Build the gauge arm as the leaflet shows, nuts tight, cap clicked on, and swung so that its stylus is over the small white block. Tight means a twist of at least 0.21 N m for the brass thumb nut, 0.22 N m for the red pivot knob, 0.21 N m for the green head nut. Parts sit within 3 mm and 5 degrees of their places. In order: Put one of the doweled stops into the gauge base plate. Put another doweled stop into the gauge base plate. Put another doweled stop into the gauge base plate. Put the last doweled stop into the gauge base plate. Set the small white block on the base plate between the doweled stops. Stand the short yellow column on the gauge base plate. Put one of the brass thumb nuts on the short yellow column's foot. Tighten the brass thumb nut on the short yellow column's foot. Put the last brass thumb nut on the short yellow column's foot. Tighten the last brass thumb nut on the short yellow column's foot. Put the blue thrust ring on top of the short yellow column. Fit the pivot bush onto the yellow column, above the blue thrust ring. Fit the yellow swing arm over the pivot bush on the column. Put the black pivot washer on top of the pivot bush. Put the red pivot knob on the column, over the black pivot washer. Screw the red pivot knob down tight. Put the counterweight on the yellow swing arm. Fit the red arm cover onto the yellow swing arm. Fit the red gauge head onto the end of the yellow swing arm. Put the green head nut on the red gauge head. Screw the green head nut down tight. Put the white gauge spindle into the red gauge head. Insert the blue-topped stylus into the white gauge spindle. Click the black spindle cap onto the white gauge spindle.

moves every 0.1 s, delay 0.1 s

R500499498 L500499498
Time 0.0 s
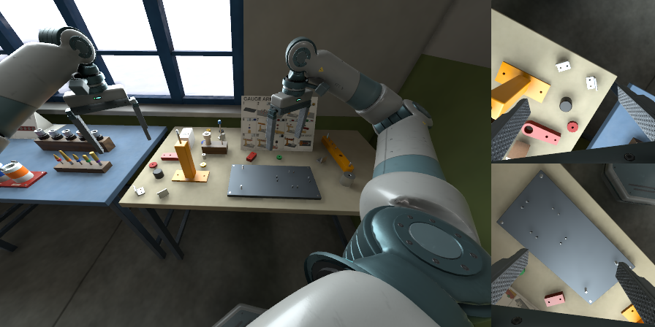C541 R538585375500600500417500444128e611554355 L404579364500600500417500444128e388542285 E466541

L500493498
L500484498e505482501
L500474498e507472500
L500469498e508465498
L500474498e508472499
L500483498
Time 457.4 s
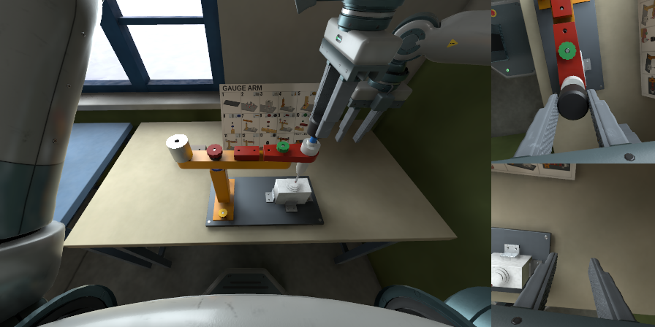C550 R585590351500600500600500497046e646514292 L543558324500600500499500600041e458490322 E500550

L499520499
L499515499
hold
L499503498
hold
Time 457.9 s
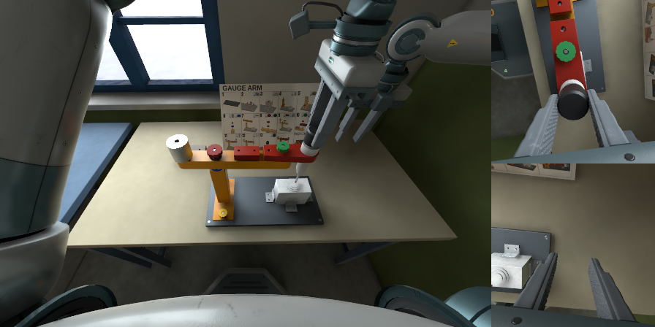C550 R585590351500600500600500497046e646514292 L543565324500600500499500600041e458493324 E500550

hold
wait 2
L498500499
L498501499
L499504499e501501500
L499505499
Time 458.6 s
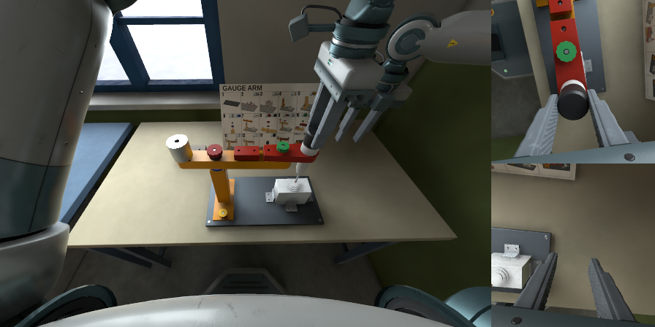C550 R585590351500600500600500497046e646514292 L543565324500600500499500600041e458494325 E500550

L499505499
L499506499
hold
hold
hold
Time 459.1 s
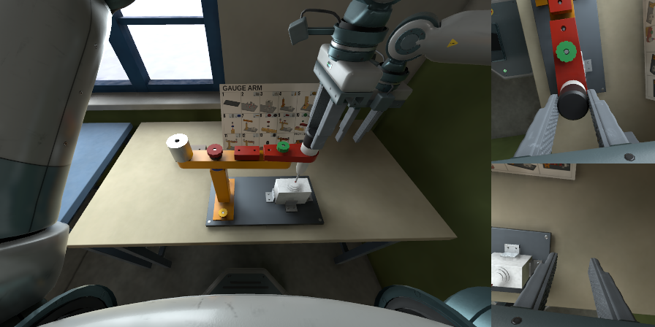C550 R585590351500600500600500497046e646514293 L543566325500600500499500600041e458493325 E500550

L498501499
L498498499
L498496499
hold
L499496499
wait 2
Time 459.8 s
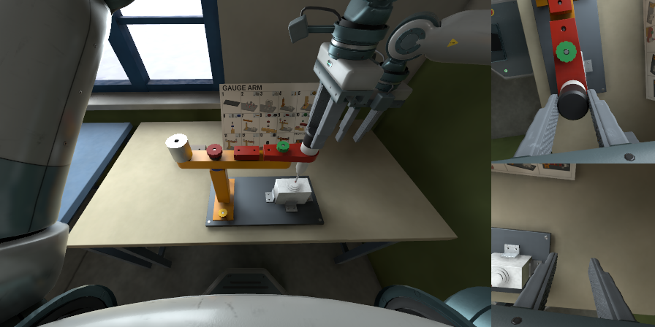C550 R585590351500600500600500497046e646514292 L543566324500600500499500600041e458493324 E500550

hold
hold
L498500499
L498502499
hold
hold
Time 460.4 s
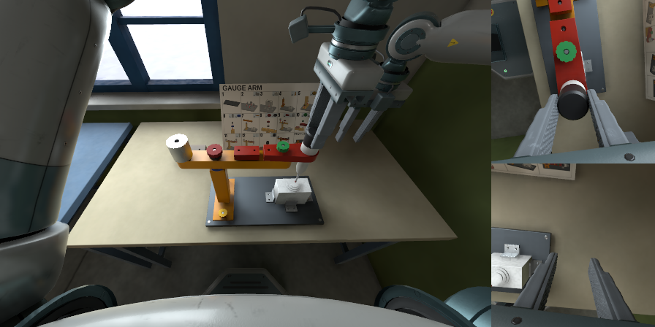C550 R585590351500600500600500497046e646514292 L543566324500600500499500600041e458493324 E500550

L499500501
L499500503
L499500505
L499500506
L499500506
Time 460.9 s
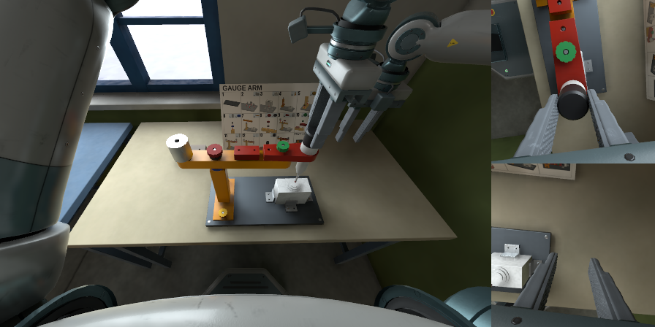C550 R585590351500600500600500497046e646514293 L543566326500600499499501600041e458494325 E500550

hold
hold
hold
L499500500
L499500498
hold
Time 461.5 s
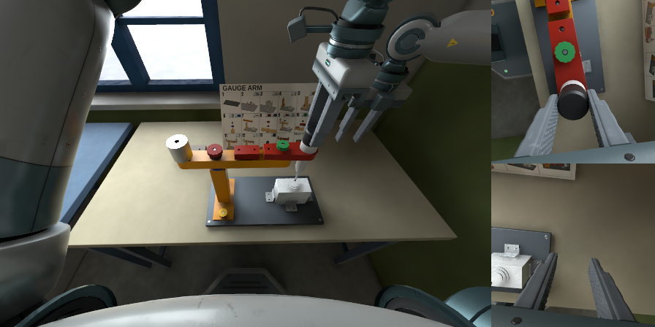C550 R585590351500600500600500497046e646514293 L543566326500600499499501600041e458494325 E500550

hold
hold
L499500498500500500523
hold
hold
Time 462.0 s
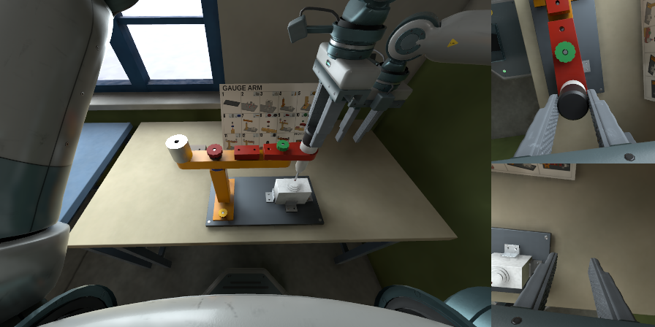C550 R585590351500600500600500497046e646514292 L543566326500600500499500600041e458494325 E500550

hold
hold
hold
L498491499500500500516
L497480499
L491463499e492485491
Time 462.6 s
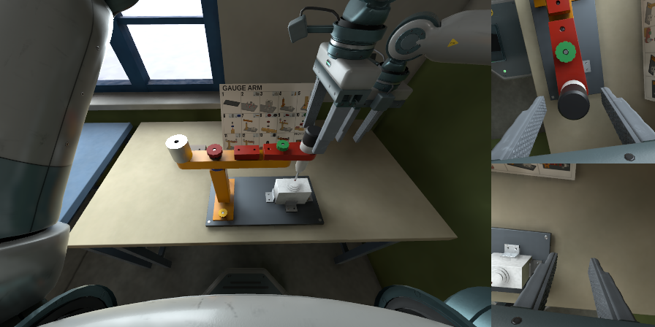C550 R585590351500600500600500497046e646514292 L543564326500600500499500600080e458493324 E500550

L480450498e482479488
L458451498e461478489
L437459497e441484492
L421468497e426490493
L414473497e421495491
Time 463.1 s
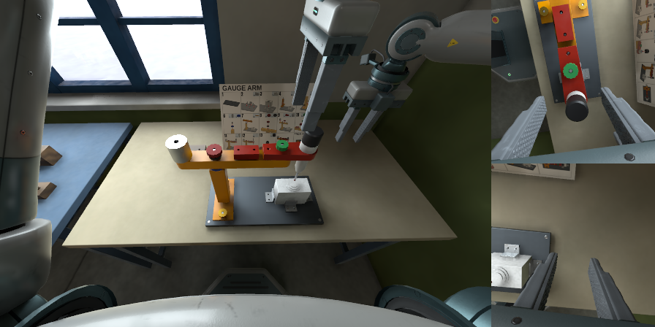C550 R584590351500600500600500497046e646514292 L526548326500600500499500600080e441486320 E500550

L416475497e423498488
L423478496e430501486
L439482496e445502488
L456487497e462503491
L474493498e479503495
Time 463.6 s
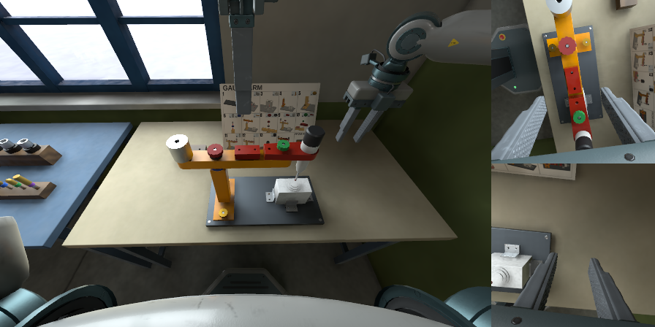C550 R585589351500600500600500497046e646514292 L500540325501600501499499600080e418485316 E500550

L487497499e491502498
hold
hold
hold
hold
L496505499500500500480
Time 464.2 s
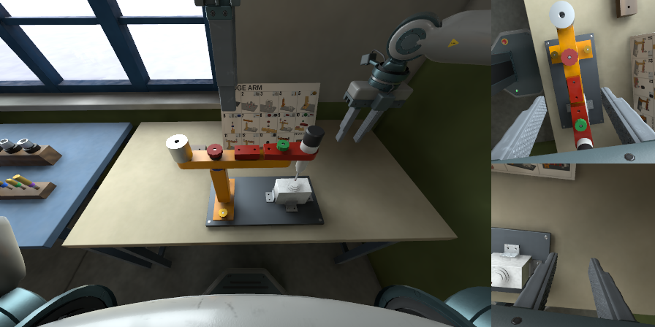C550 R585590351500600500600500497046e646514292 L496539325500600500499500600080e412485314 E500550

L492514499
L485530499
L478544498
L473558498e470530510
L470566498e468534510
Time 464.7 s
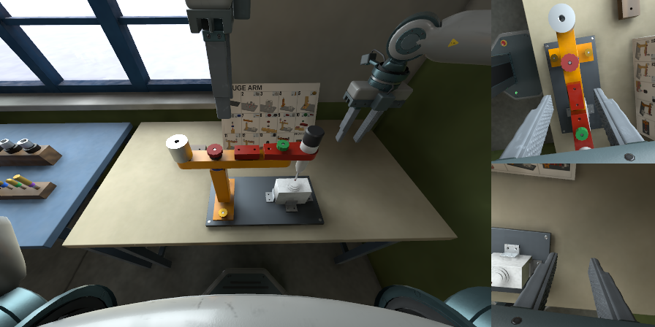C550 R585590351500600500600500497046e646514292 L491549325500600500499500600060e406491317 E500550

L475567497e473535511
L482562497e480532511
L490549497
L495534498
L498519498
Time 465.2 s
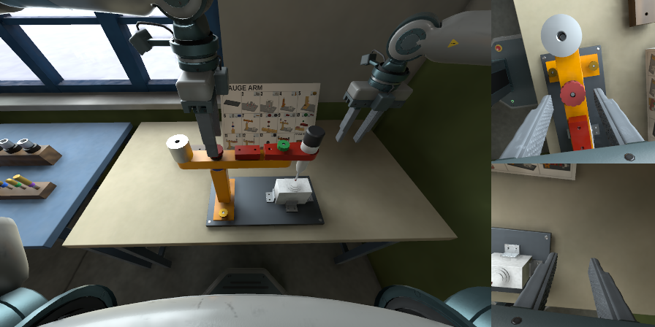C550 R585590351500600500600500497046e647514292 L484572324500600500499500600060e399501320 E500550

L499509499
hold
hold
hold
hold
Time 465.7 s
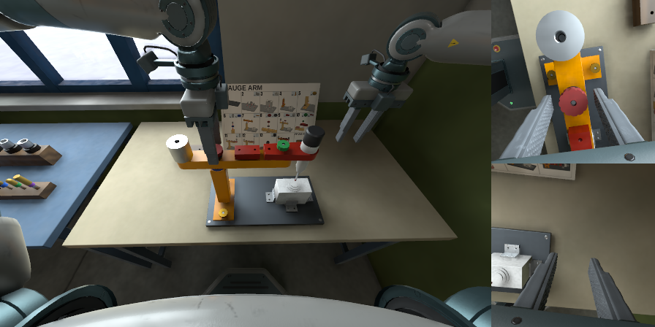C550 R585590351500600500600500497046e646514292 L483577324500600500499500600060e399504321 E500550

L499499499500500500460
L499499499500500500460
L499499499500500499460
L499499499500500499490
L499499499500502500490
L499499499500506500490
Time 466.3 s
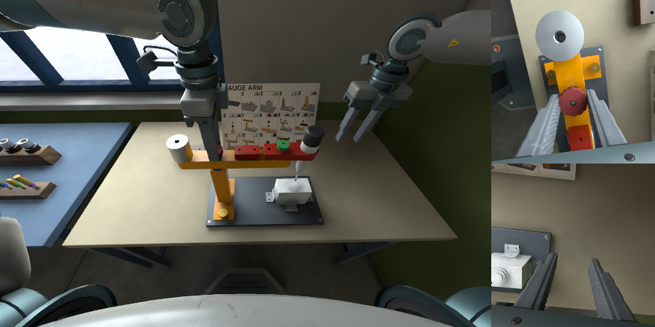C550 R585590351500600500600500497046e646514292 L483577324500600500499500600039e399504321 E500550

L499499499500510500500
L499499499500514500500
L499499499500515500500
L499499499500515500500
L499499499500512500500
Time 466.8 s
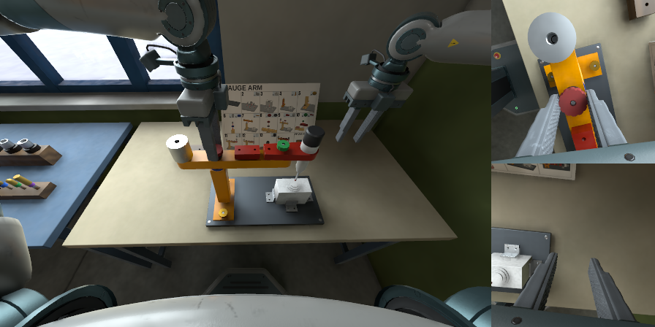C550 R585590351500600500600500497046e646514292 L483577324500600500510500599039e399505322 E500550

L499499499500508500500
hold
hold
hold
L499499499500502500531
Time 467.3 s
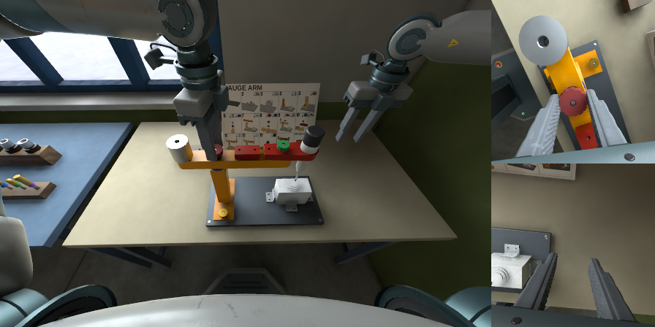C550 R585590351500600500600500497046e646514292 L483577324500600500520500598039e398507322 E500550

hold
hold
hold
L499498499
L499493499
L499485499
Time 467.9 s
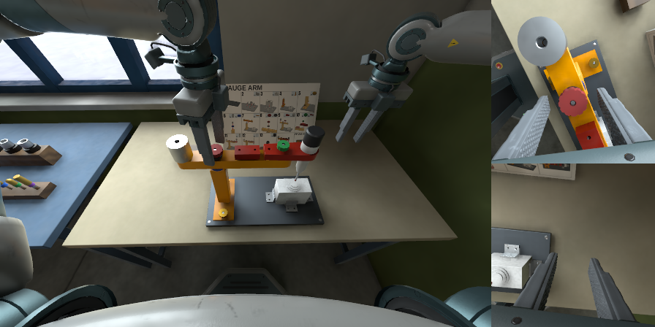C550 R585590351500600500600500497046e646514292 L483576324500600500522500598070e399507322 E500550

L499470499
L499456499e500478488
L499441499
L499432498
L499430498
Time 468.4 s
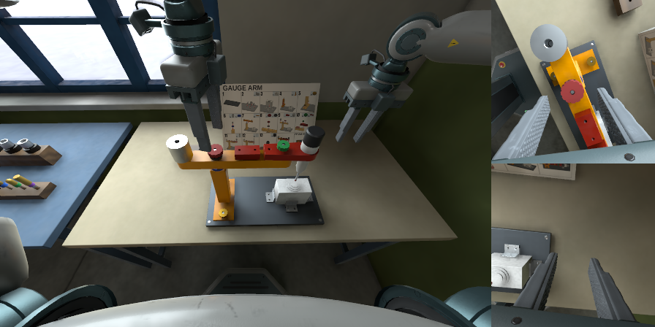C550 R585590351500600500600500497046e646514292 L483559325500600500522500598070e399498318 E500550

L499436498e507473484
L499450499
L499465499
L498480498
hold
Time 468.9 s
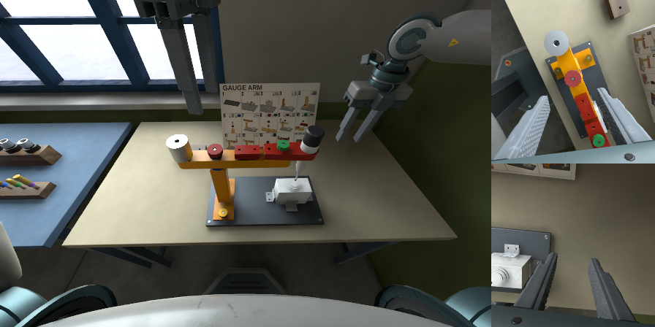C550 R585589351500600500600500497046e646514292 L483540325500600500522500598070e401490313 E500550

hold
L499499499
hold
hold
hold
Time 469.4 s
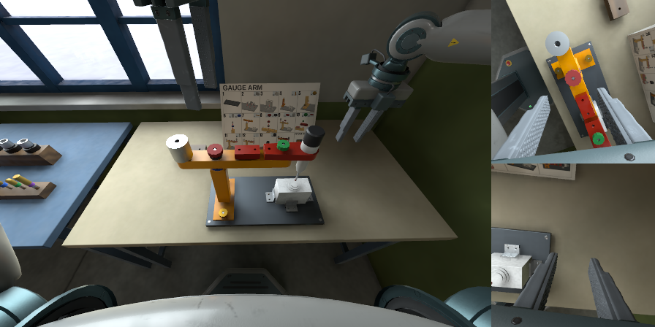C550 R585589351500600500600500497046e646514292 L483539324500600500522500598070e401489312 E500550

hold
hold
hold
hold
hold
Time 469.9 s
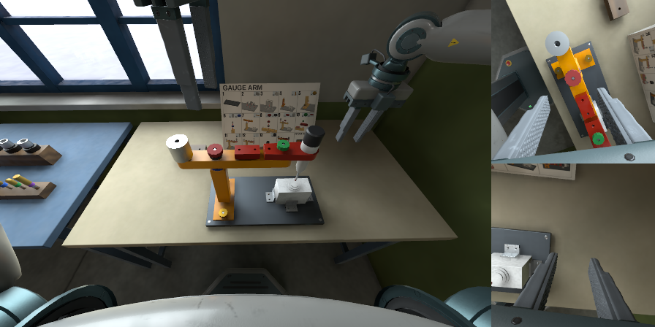C550 R585589351500600500600500497046e646514292 L483539324500600500522500598070e401489312 E500550

done
